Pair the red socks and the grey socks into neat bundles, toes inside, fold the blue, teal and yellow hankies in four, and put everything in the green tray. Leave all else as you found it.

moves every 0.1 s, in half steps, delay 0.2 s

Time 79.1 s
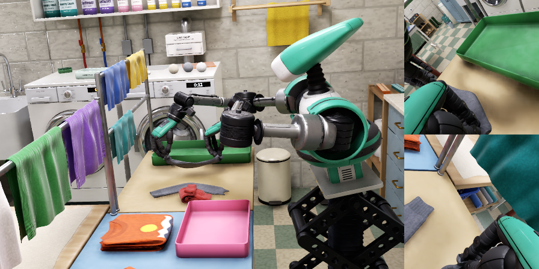C517 R449643668500600500410500457000t512540625i524546624m504552626r488547622l473549609e533614733 L499644665499600501586502448000t513460625i517449625m505449626r488453622l472451609e514593566

R497498474 L497498474
R496498473 L496500473
R496500470 L496500470
R497500467 L495500468e509494470
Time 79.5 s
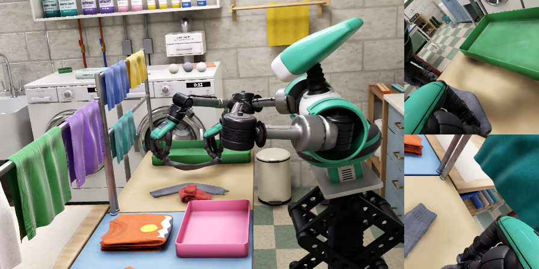C517 R448643662500600500410500457000t512540625i524546624m504552626r488547622l473549609e531614730 L499643659499600501586502448000t513460625i517449625m505449626r488453622l472451609e515594560

R497500464 L497498467
R495500465 L497500467
R497502467 L497502467
R498504466 L498506466
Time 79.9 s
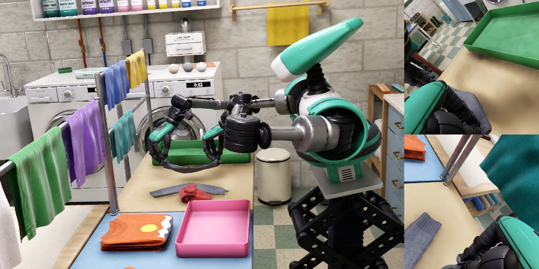C517 R447643656500600500410500457000t512540625i524546624m504552626r488547622l473549609e528614725 L498643653498600501586502448000t513460625i517449625m505449626r488453622l472451609e517593553

R498510466 L497512464
R497516464 L498516466
R498520466e488500479 L497520467
R498522466 L497522467
